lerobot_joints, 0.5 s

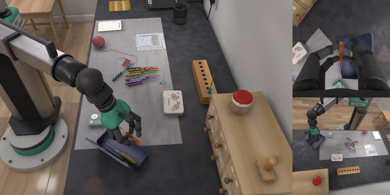R joints -52 175 181 9 -67 93, 590 758 118, 12 39 -91, 74 -64 -18, 15, tips 18 -15 146, 18 16 148, -18 12 145, -18 -12 145. Torso joints 763. Camera 1056 800 801, -68 2 -73, 5 100 -3
{"j1.pos": -52.3, "j2.pos": 175.3, "j3.pos": 180.5, "j4.pos": 9.3, "j5.pos": -67.5, "j6.pos": 93.3, "grip.pos": 12, "thumb_x.pos": 18.4, "thumb_y.pos": -14.7, "thumb_z.pos": 146.5, "index_x.pos": 18.4, "index_y.pos": 16.2, "index_z.pos": 147.8, "middle_x.pos": -18.4, "middle_y.pos": 12.0, "middle_z.pos": 144.5, "ring_x.pos": -18.4, "ring_y.pos": -12.2, "ring_z.pos": 144.5, "t1.pos": 762.8}

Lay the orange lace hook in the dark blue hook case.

{"j1.pos": -52.1, "j2.pos": 175.4, "j3.pos": 180.5, "j4.pos": 9.7, "j5.pos": -68.2, "j6.pos": 94.3, "grip.pos": 12, "thumb_x.pos": 18.4, "thumb_y.pos": -14.3, "thumb_z.pos": 146.1, "index_x.pos": 18.4, "index_y.pos": 15.9, "index_z.pos": 147.7, "middle_x.pos": -18.4, "middle_y.pos": 6.8, "middle_z.pos": 142.5, "ring_x.pos": -18.4, "ring_y.pos": -7.0, "ring_z.pos": 142.5, "t1.pos": 759.5}
